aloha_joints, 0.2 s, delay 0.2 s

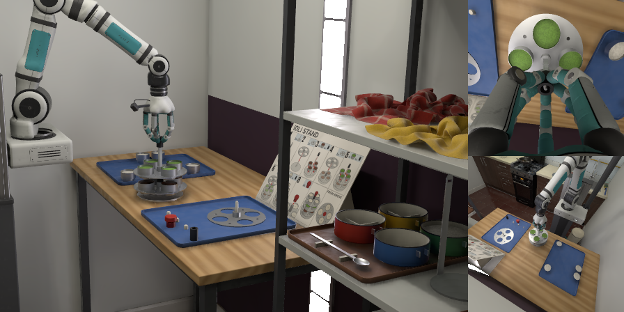R joints 18 6 122 0 52 -66, 461 -126 211, 1 0 -100, 67 74 0, 18, tips 0 -17 147, 15 -5 146, 10 14 147, -11 14 146, -16 -6 147. Torso joints 724. Base. Camera -348 -2233 707, 45 86 -24, 89 -46 2
[0.309, 0.101, 2.126, 0.005, 0.909, -1.147, 0.11, 0.000, -0.017, 0.147, 0.015, -0.005, 0.146, 0.010, 0.014, 0.147, -0.011, 0.014, 0.146, -0.016, -0.006, 0.147, 0.724, 0.000, 0.000, 0.000]

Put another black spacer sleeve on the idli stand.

[0.309, 0.197, 2.169, 0.006, 0.768, -1.148, 0.02, -0.001, -0.005, 0.140, 0.007, 0.000, 0.141, 0.002, 0.002, 0.140, -0.003, 0.000, 0.137, -0.006, -0.003, 0.141, 0.724, 0.000, 0.000, 0.000]
